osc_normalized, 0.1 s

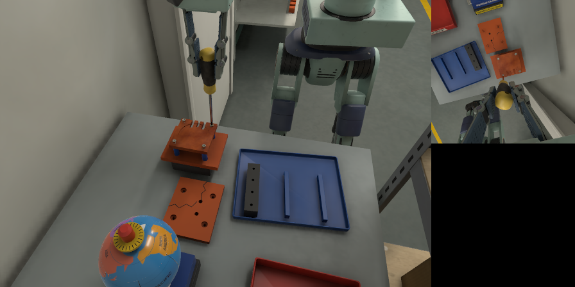R 416 -338 266, 1 -1 -100, -10 -100 1, 32. Base. Camera 902 -241 589, -65 -12 -75, -15 99 -3

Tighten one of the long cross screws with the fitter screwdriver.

[-0.001, -0.005, 0.000, 0.002, -0.003, -0.334, 0.67, 0.000, 0.000, 0.000]
